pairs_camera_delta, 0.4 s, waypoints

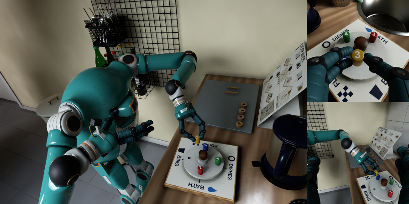R -70 55 663, 63 -48 61, 77 24 -59, 126, tips 0 -75 146, 12 74 147, -12 74 147. L 177 143 869, 38 88 -28, -92 33 -21, 16, tips 0 17 145, 12 -16 147, -12 -16 147. Base. Camera 777, -15 -79 -59

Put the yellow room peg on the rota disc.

R: position x=+0 y=+0 z=+0 | L: position x=-36 y=+51 z=-3 rotation rx=+0.8 ry=+3.6 rz=+2.7 grip=-15 thumb thumb_x=+0 thumb_y=-8 thumb_z=-3 index index_x=+0 index_y=+6 index_z=-2 middle middle_x=+0 middle_y=+6 middle_z=-2 | base forward=+0 left=+0 turn_left=+0.0
